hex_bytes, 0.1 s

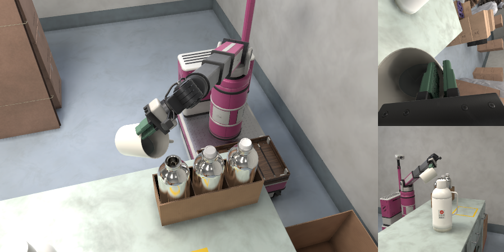R -142 766 670, -77 52 -37, -59 -80 10, 11. Camera 1997, 0 74 67, 100 0 0

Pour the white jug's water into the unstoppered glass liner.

8237D47C77D47EF7D2FFF
